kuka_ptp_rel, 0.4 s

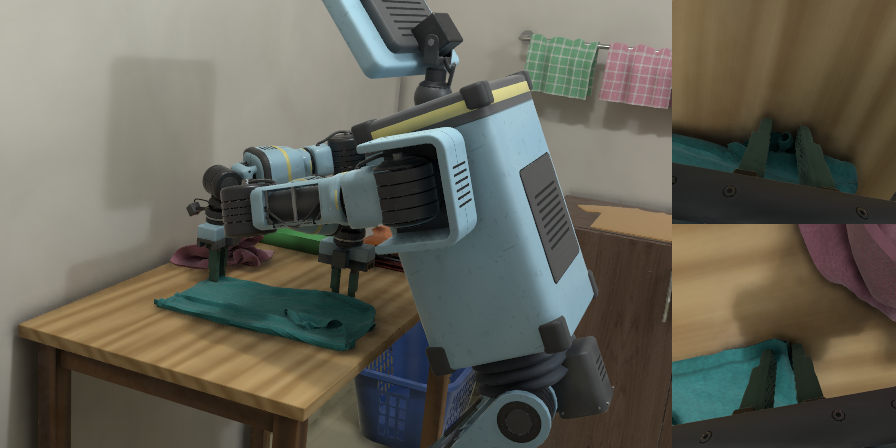R joints 104 14 -94 68 82 -79 56, 581 -70 814, 1 1 -100, -1 -100 -1, 18. L joints 99 -6 -99 102 -108 87 21, 294 -109 813, 0 1 -100, -100 -1 0, 26. Torso joints 416. Base. Camera -384 1580 1461, 37 -89 -26, -91 -41 8

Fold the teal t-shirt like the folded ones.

R: PTP_REL {A1 -0.01, A2 -0.43, A3 -0.02, A4 -0.23, A5 -0.16, A6 -0.06, A7 0.14}
R: GRIP(9.4)
L: PTP_REL {A1 0.01, A2 0.26, A3 -0.04, A4 0.40, A5 -0.31, A6 -0.25, A7 0.10}
L: GRIP(13.4)
